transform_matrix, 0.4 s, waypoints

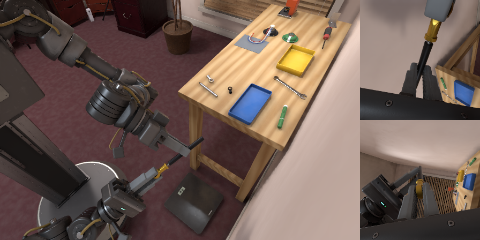R 549 201 188, 34 88 34, 38 20 -90, 12. L 576 284 225, 73 29 -62, -68 48 -56, 11. Camera 747 85 683, -40 46 -79, 79 61 -5
right matrix: 0.861 0.376 0.341 0.549 -0.435 0.200 0.878 0.201 0.262 -0.905 0.336 0.188; gripper: 0.012
left matrix: -0.133 -0.676 0.725 0.576 -0.829 0.477 0.292 0.284 -0.543 -0.562 -0.623 0.225; gripper: 0.011

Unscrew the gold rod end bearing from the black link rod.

right matrix: 0.104 0.935 0.339 0.548 -0.397 -0.273 0.876 0.201 0.912 -0.225 0.343 0.188; gripper: 0.000
left matrix: -0.132 -0.676 0.725 0.576 -0.830 0.475 0.292 0.284 -0.542 -0.563 -0.624 0.226; gripper: 0.000
